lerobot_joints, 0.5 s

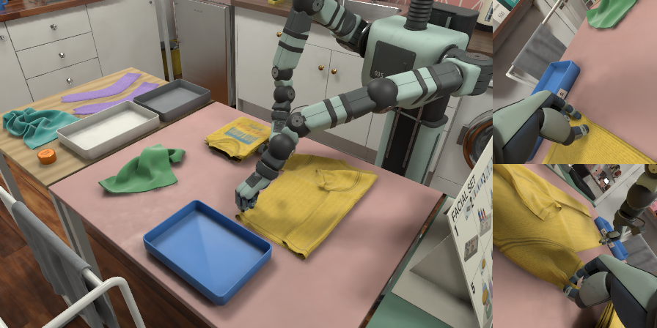R joints 126 -4 -3 116 -28 18 -40, 471 -110 811, -1 0 -100, 76 65 -1, 0, tips 13 32 102, 14 46 102, 5 37 60, -8 34 53. L joints 92 -12 34 29 33 -15 -26, 708 34 813, 0 -1 -100, -100 6 0, 5, tips 13 -26 104, 13 -52 105, 6 -36 62, -8 -34 55. Torso joints 683. Base. Camera 1157 668 1534, -46 -66 -59, -82 57 0
{"right_j1.pos": 126.3, "right_j2.pos": -3.6, "right_j3.pos": -3.0, "right_j4.pos": 116.0, "right_j5.pos": -28.0, "right_j6.pos": 18.3, "right_j7.pos": -40.4, "right_grip.pos": 0, "right_thumb_x.pos": 13.3, "right_thumb_y.pos": 32.4, "right_thumb_z.pos": 101.6, "right_index_x.pos": 14.2, "right_index_y.pos": 45.5, "right_index_z.pos": 101.6, "right_middle_x.pos": 5.1, "right_middle_y.pos": 36.5, "right_middle_z.pos": 59.7, "right_ring_x.pos": -8.2, "right_ring_y.pos": 33.8, "right_ring_z.pos": 53.3, "left_j1.pos": 91.5, "left_j2.pos": -11.7, "left_j3.pos": 34.4, "left_j4.pos": 29.1, "left_j5.pos": 32.7, "left_j6.pos": -15.4, "left_j7.pos": -25.6, "left_grip.pos": 7, "left_thumb_x.pos": 12.6, "left_thumb_y.pos": -26.3, "left_thumb_z.pos": 104.0, "left_index_x.pos": 13.0, "left_index_y.pos": -52.4, "left_index_z.pos": 105.3, "left_middle_x.pos": 5.6, "left_middle_y.pos": -36.4, "left_middle_z.pos": 61.7, "left_ring_x.pos": -8.4, "left_ring_y.pos": -33.9, "left_ring_z.pos": 55.2, "t1.pos": 683.0, "forward.pos": 0.0, "left.pos": 0.0, "turn_left.pos": 0.0}

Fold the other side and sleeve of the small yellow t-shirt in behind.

{"right_j1.pos": 126.2, "right_j2.pos": -3.7, "right_j3.pos": -2.9, "right_j4.pos": 115.6, "right_j5.pos": -27.8, "right_j6.pos": 18.1, "right_j7.pos": -40.1, "right_grip.pos": 0, "right_thumb_x.pos": 17.2, "right_thumb_y.pos": 60.2, "right_thumb_z.pos": 87.1, "right_index_x.pos": 19.8, "right_index_y.pos": 21.1, "right_index_z.pos": 88.2, "right_middle_x.pos": 5.2, "right_middle_y.pos": 36.6, "right_middle_z.pos": 55.0, "right_ring_x.pos": -8.2, "right_ring_y.pos": 33.9, "right_ring_z.pos": 49.5, "left_j1.pos": 92.5, "left_j2.pos": -10.6, "left_j3.pos": 35.4, "left_j4.pos": 32.2, "left_j5.pos": 32.9, "left_j6.pos": -13.7, "left_j7.pos": -25.4, "left_grip.pos": 0, "left_thumb_x.pos": 17.1, "left_thumb_y.pos": -58.7, "left_thumb_z.pos": 88.5, "left_index_x.pos": 19.1, "left_index_y.pos": -21.7, "left_index_z.pos": 89.7, "left_middle_x.pos": 5.6, "left_middle_y.pos": -36.4, "left_middle_z.pos": 57.4, "left_ring_x.pos": -8.4, "left_ring_y.pos": -33.9, "left_ring_z.pos": 51.9, "t1.pos": 682.9, "forward.pos": 0.0, "left.pos": 0.1, "turn_left.pos": 0.0}
